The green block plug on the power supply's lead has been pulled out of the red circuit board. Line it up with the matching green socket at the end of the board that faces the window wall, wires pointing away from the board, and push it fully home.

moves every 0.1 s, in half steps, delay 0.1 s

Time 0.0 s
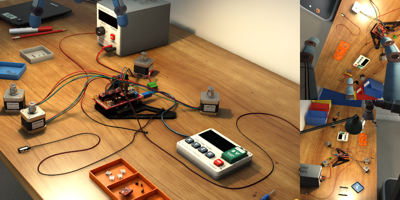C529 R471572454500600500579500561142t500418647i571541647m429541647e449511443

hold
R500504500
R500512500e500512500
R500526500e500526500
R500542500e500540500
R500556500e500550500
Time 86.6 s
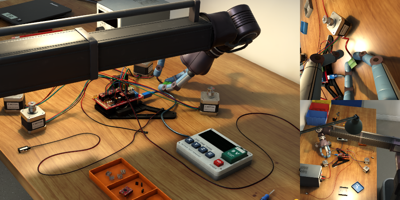C529 R514642529436572527567569474025t500475647i513509647m479507649e532597500

R500490500e500490500
hold
hold
hold
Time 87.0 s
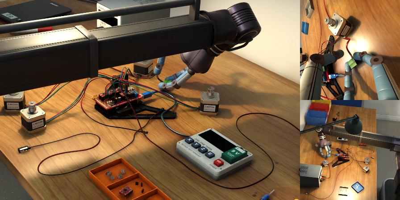C529 R514640529436572527567569474025t500475647i512510647m479507649e532596500

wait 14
Ri499495500m508501498
Ri500493500m509502498
Ri500493500
Ri498496500
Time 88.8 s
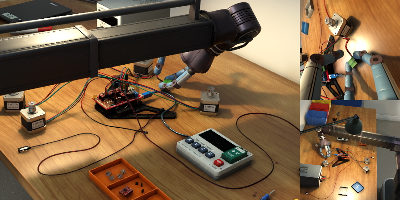C529 R514640529436572527567569474025t500475647i515507648m482508649e532596500

Ri494500499
Ri492502498m506500498
hold
hold
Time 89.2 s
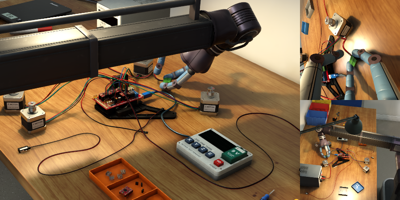C529 R514640529436572527567569474024t500475647i516504649m483510648e532596500

hold
R494500501500504500500
R488500502498506500500
R484500503498508500500
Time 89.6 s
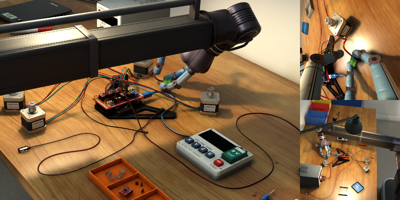C529 R514640529436572527567569473024t500475646i516505648m483511649e531596500

R483498505498510500500
R483498505500510500500
R485498505500510500500
R488500504
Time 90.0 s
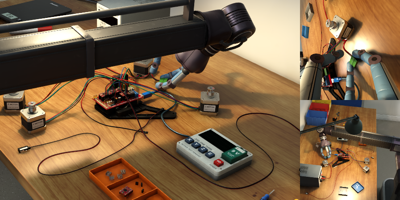C529 R511640530437572530565569469024t500475646i516505648m483511649e528596499

R494500501
hold
Ri492501497
Ri490501497
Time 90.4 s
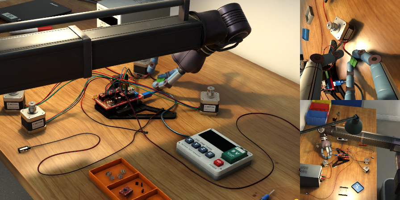C529 R510640530438572531564569467025t500475646i516505648m483511649e526596498

hold
Rt500494500i501505500m497502500
Ri502504500
Rt500494500i503502500m497502500
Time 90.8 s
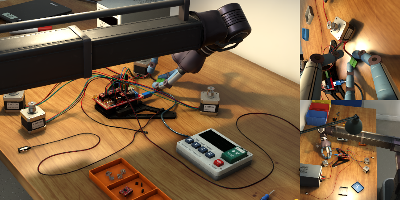C529 R510640530438572531564569467026t500474647i514507648m481512649e526596498

Rt500495500i505499499m497502499
Ri505499500m499501500
Ri503501499m499500499
Ri502503499
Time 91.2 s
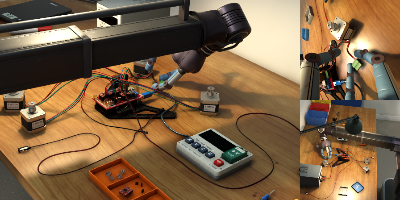C529 R510640530438572531564569467037t500467647i519508648m478514648e526596498

Ri502503499
Ri503503500m499500499
hold
Ri501502500
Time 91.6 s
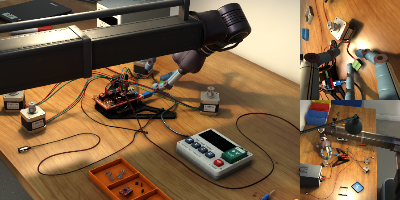C529 R510640530438572531564569467040t500466647i522511647m478513648e526596498

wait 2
R502498498500496500500
R503496495500492502500
R505496493500490502500
R507496493500490502500
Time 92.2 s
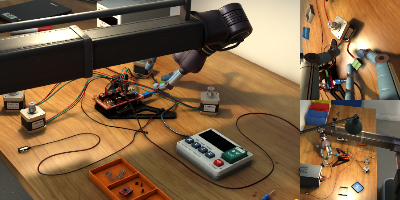C529 R510640529437572530565570469041t500466647i523513647m477513647e527596498

R505496493
hold
R500498498
hold
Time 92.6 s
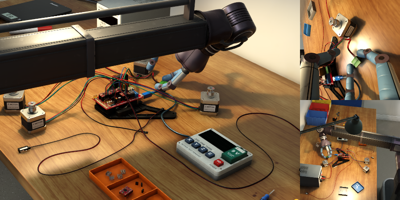C529 R511640528435571528565570472041t500466647i523513647m477513647e529596499

hold
Ri497498500m503498500
hold
hold
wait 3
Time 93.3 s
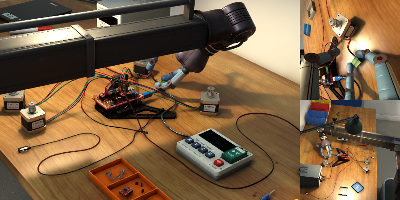C529 R511640529435571528565570472037t500466647i520511647m480512647e529596499

hold
hold
hold
R500502500
R500506500
R500510500
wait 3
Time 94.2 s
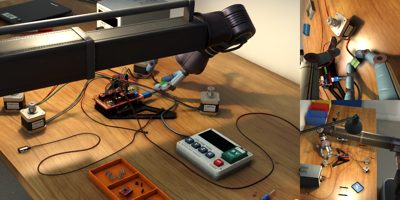C529 R511641529435571528565570472037t500466647i520511647m480512647e529597499

hold
Ri499499500m502499500
hold
hold
Ri499500500
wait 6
R500502500
hold
hold
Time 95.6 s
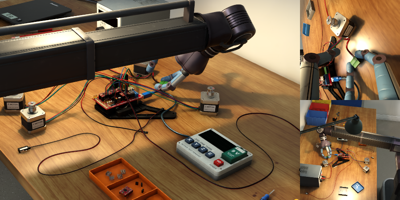C529 R511641529435571528565570472034t500466647i518511647m482510647e529597499

hold
Ri501501500m503498501
Ri497498500
Rm503498500
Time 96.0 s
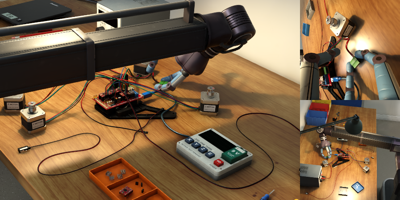C529 R511641529435571528565570472034t500466647i518511647m483510648e529597499

Rm505498499
Ri497499500m506498499
Ri496499500
Ri495500500m504499499
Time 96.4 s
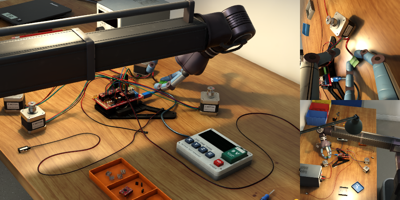C529 R511641529435571528565570472032t500466647i518509648m484508648e529597499

hold
hold
Ri501505500m498502500
hold
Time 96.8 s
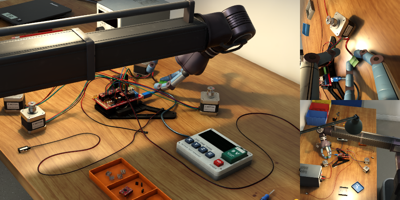C529 R511641529435571528565570472031t500466647i518509649m484508649e529597499

Ri500506499m497503499
Ri500507499
Rm497503500
Ri501505499
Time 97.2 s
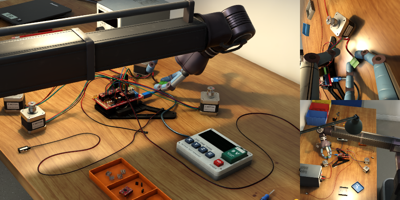C529 R511641529435571528565570472034t500466647i517511647m481510648e529597499

Ri502504499m499501501
Ri503502500m501499501
Ri505500501m503498500
Ri507499502m503498500
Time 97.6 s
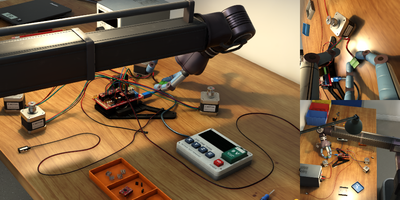C529 R511641529435571528565570472035t500466647i518513645m481510648e529597499

Ri506497502m503499501
Ri503497501m499501501
Ri499498501
Ri496501500m497502500
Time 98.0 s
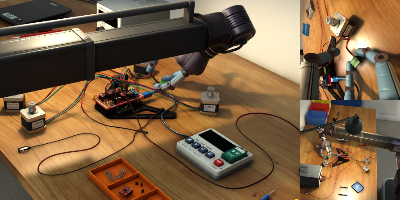C529 R511641529435571528565570472036t500466647i524509647m483508649e529597499

hold
Rm497502499
Ri498502499m497503500
Ri497503498m497503500
R500492500m499502501e500494500
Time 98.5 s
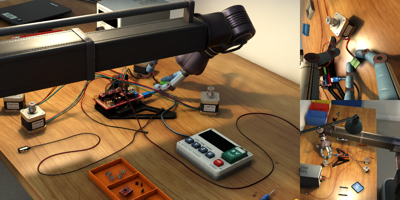C529 R511641529435571528565570472036t500466647i520511647m481510648e529597499

R500480500i500501500m501500501e500480500
R500468500i501499501m503499500e500468500
R500506500i502499501m501499499e494494503
Rm499500499e500518500
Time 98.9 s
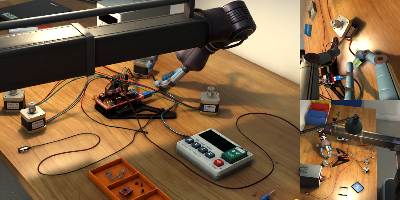C529 R511638529435571528565570472036t500466647i519512646m482510648e529595499

Rm498501499
Rm499501499
hold
Rt500503502i504503500m497502499
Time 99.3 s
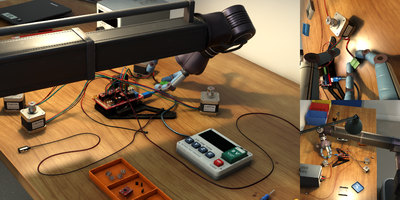C529 R511641529435571528565570472036t500466647i520512646m481511647e529597499

Rt500505501i504502500m497502500
Rt500507500i503501500m497502500
Rt500509498i503501500
Rt500509498i503501501
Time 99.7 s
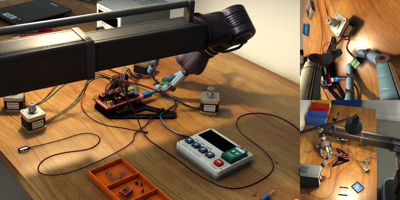C529 R511641529435571528565570472036t500472647i523513646m478512646e529597499

Rt500508498i503502501
Rt500508498i501502501
Rt500508498i500502501
Rt500507498i499503501
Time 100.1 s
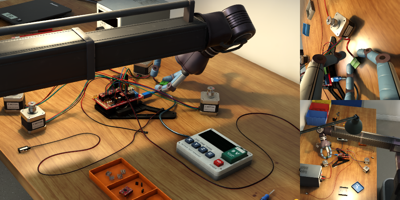C529 R511641529435571528565570472030t500483645i524513646m478513646e529597499

Rt500507498i498503501
Rt500507498i497503501
Rt500507498i497504501
Rt500507498
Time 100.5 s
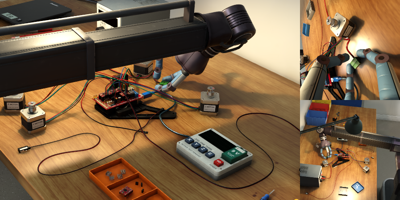C529 R511641529436571528565570472023t500491642i522513647m478513646e529597499

Rt500507497i499505500
Rt500506498i501506499
Rt500511492
Rt500511491
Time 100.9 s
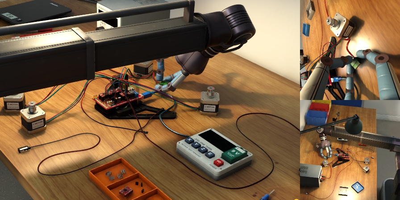C529 R511641529435571528565570472018t500500639i521514646m478513647e529597499

Rt500510491i503504500
Rt500508493i505503502
Rt500507494i504501502
Rt500509490i502498501
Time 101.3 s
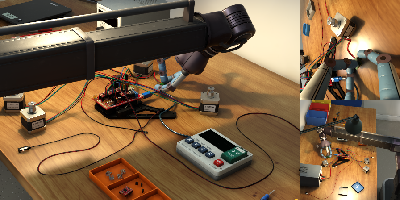C529 R510641529435571528565570472026t500510631i523515646m478513647e529597499

Rt500508494i501496501
Ri499497501
Rt500502500i498498501m499502500
Ri498501500
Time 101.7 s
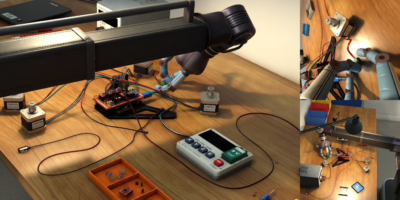C529 R511641529436571528565570471031t500519624i524511647m478512646e529597499

Rm499501500
Ri500502500
hold
Rt500507493i501502500
Ri502503499
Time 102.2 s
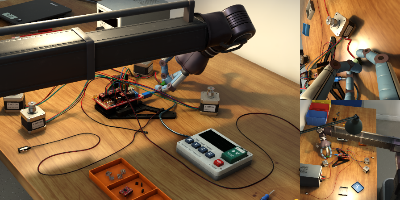C529 R511641529436571528565570471031t500520623i522512647m477513646e529597499

Rt500507492i502504499
Rt500502497i502504499
Ri502504500
Rt500499499i501503501
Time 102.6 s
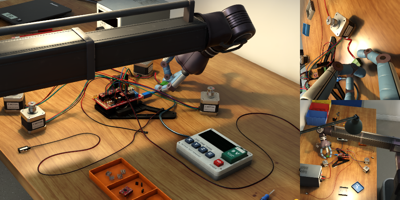C529 R511641529435571528565570472037t500527615i523514645m477513646e529597499

Rt500500499i498500501
Rt500500498i497499501
Rt500501497i497498501
Rt500501496i497498501
Rt500501495i500499501
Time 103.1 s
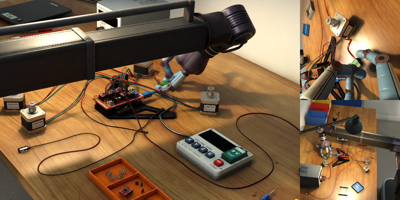C529 R511641529436571528565570472036t500527612i521513646m477512646e529597499

Rt500501494i502500500
Rt500501493i503501500
hold
R500494498503502504500t500500498
R502486498505508507500t500500498i501501500
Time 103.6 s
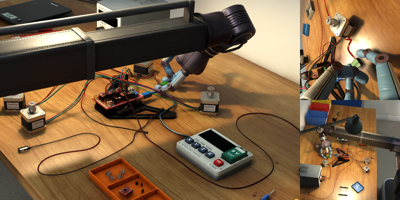C529 R511641529435571528565570472037t500529603i522512647m477513646e529597499

R503478495508512513500t500500499
R505472495508514515500
R504476497508512513500
R502484500506508509500
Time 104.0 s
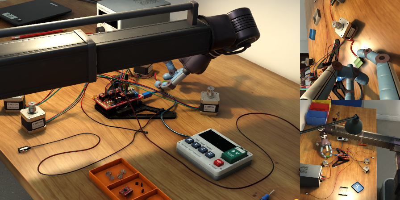C529 R511637528433565535558576471038t500529602i523513647m477513646e530597495

R500492500
hold
hold
hold
hold
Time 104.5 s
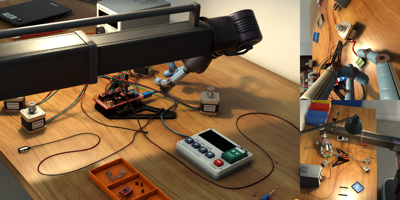C529 R511636528432563538555578470039t500529602i523513647m477513646e531597493

Rt500495511
hold
Rt500495511
Rt500494511
Rt500494509
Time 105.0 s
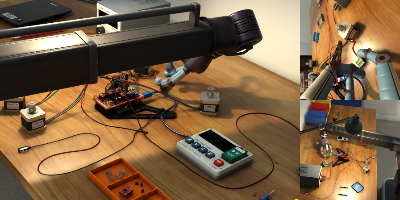C529 R511636528432563538555578470035t500524613i523513647m477513646e531597493

Rt500494508
Rt500493507
Rt500493507
Rt500492508
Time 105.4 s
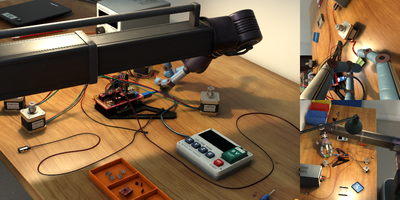C529 R511636528432563538555578470030t500517624i523513647m477513646e531597493

Rt500493506
Rt500496501
Rt500496501
Rt500496501
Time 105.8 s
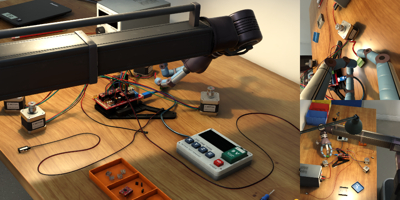C529 R511636528432563538555578470025t500508631i523513647m477513646e531597493

Rt500496501
Rt500496501
Rt500496501
Rt500496501
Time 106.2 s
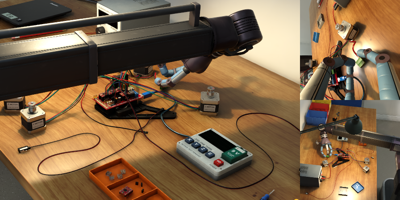C529 R511636528432563538555578470022t500504632i523513647m477513646e531597493

Rt500496501
Rt500496501
Rt500496501
Rt500496501
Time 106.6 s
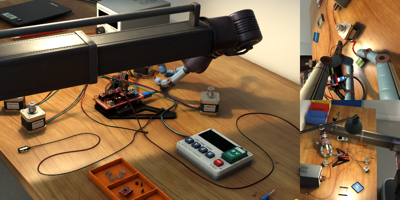C529 R511636528432563538555578470021t500498633i523513647m477513646e531597493

Rt500496501
Rt500496501
Rt500489507
Rt500489507
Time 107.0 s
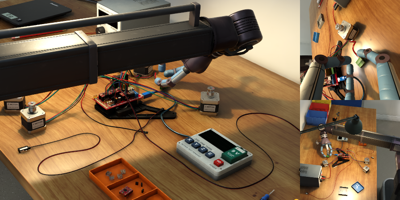C529 R511636528432563538555578470023t500494635i523513647m477513646e531597493

Rt500489506
Rt500489505
Rt500491504
Rt500493503
